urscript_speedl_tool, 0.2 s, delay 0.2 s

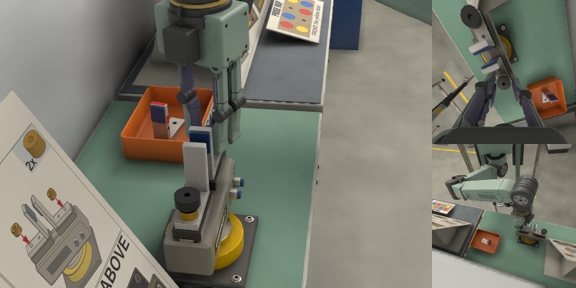R -26 388 611, 1 100 0, -82 1 57, 32. Camera 523, -3 56 83, 100 5 0

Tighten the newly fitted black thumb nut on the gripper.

speedl(in_tool([-0.004, 0.003, 0.000, 0.00, 0.00, -0.02]), a=5)
rq_move(255)
